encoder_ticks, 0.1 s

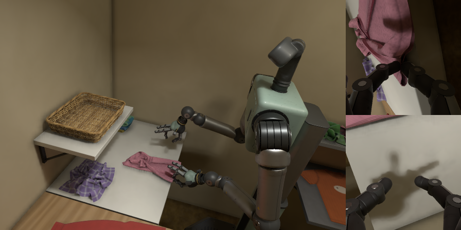R joints -3 4 -9 115 6 -92 3, 501 -200 913, 33 0 -94, 94 2 33, 31, tips 0 -25 145, 23 102 129, 0 23 147, -23 102 129. L joints -17 19 -54 102 40 -22 -5, 397 28 818, 81 -20 -55, -47 32 -82, 0, tips 0 6 146, 23 -88 140, 0 -10 148, -23 -87 140. Torso joints 865. Base. Camera 309 959 1833, 14 -83 -53, -96 -25 13
2011,2098,1941,3359,2113,999,2086,31,0,-25,145,23,102,129,0,23,147,-23,102,129,1854,2260,1432,3214,2499,1802,1988,0,0,6,146,23,-88,140,0,-10,148,-23,-87,140,865,0,0,2048

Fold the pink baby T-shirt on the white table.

2011,2098,1940,3359,2113,999,2086,31,0,-25,145,23,102,130,0,23,147,-23,102,129,1863,2274,1411,3229,2521,1796,1895,1,0,-24,125,23,-81,144,0,34,115,-23,-80,143,865,0,0,2048
